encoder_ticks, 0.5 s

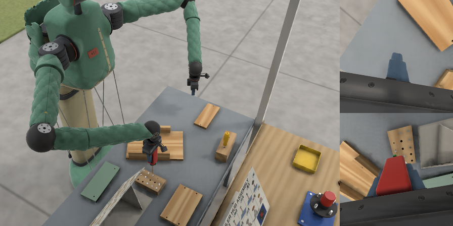R joints 94 55 -115 115 -98 69 61, 677 -278 217, 0 0 -100, -1 -100 0, 42. L joints 87 65 -118 119 73 -64 -92, 599 362 131, 0 0 -100, 50 -87 0, 0. Torso joints 852. Base. Camera 1259 -1173 1612, -34 62 -71, 87 49 2
3121,2674,737,3358,935,2836,2748,42,3041,2791,704,3403,2873,1320,1004,0,852,0,0,2048

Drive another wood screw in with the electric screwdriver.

3109,2668,736,3352,926,2828,2751,32,3041,2790,704,3403,2874,1320,1004,0,852,0,0,2048
